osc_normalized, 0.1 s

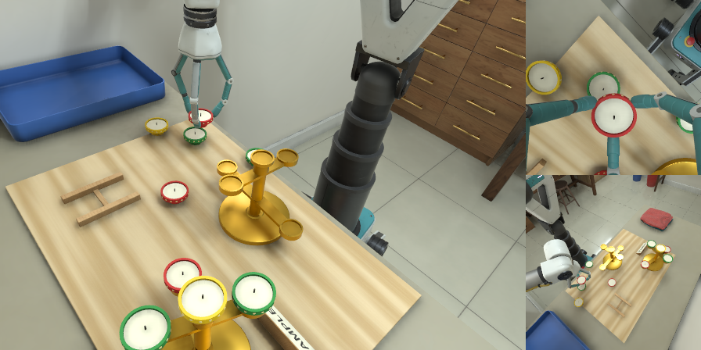R 370 -253 96, 0 0 -100, -7 100 0, 48, tips 0 -29 199, 26 15 199, -28 16 199. Base. Camera 876 246 572, -63 -39 -67, -61 79 11

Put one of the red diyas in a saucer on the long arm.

[0.061, 0.122, 0.027, 0.000, 0.002, 0.030, 0.61, 0.000, 0.000, 0.000, 0.000, 0.000, 0.000, 0.000, 0.000, 0.000, 0.000, 0.000, 0.000]
